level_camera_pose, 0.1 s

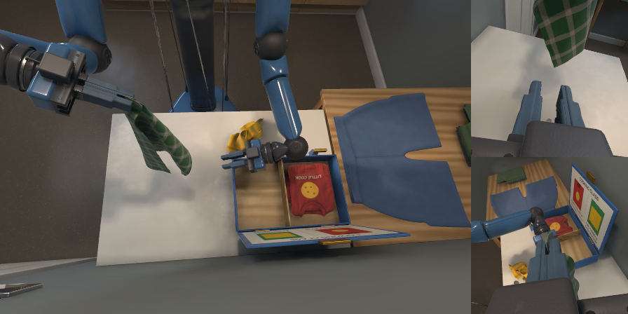R -167 381 225, 91 40 -11, -12 1 -99, 3. L 23 740 228, -94 33 -12, -14 -2 99, 20. Base. Camera 947, 7 95 31, 100 -7 0
R458595306591540489488501401003 L506685307406533488486498599020 B500500500

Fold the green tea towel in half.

R458595307591540494493501400000 L506685305405528489489499599020
